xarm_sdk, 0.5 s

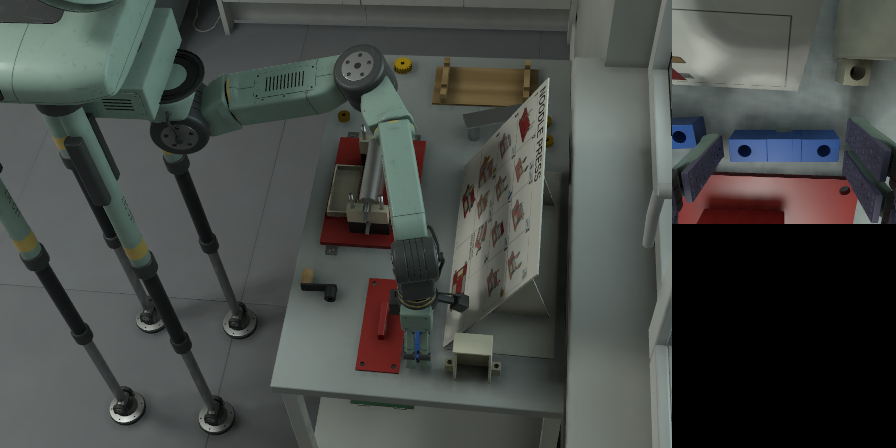R 694 -310 21, 0 0 -100, 3 -100 0, 90. Base. Camera 840 -1179 1560, -17 57 -80, 98 15 -11
arm.set_servo_cartesian([693.7, -310.4, 20.6, -179.8, 0.3, 1.9])
arm.set_gripper_position(638)
base.move(0.0, 0.0, 0.0)

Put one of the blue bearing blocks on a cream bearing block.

arm.set_servo_cartesian([693.5, -310.5, 19.1, -179.9, 0.3, 1.8])
arm.set_gripper_position(475)
base.move(-0.2, 0.2, 0.0)
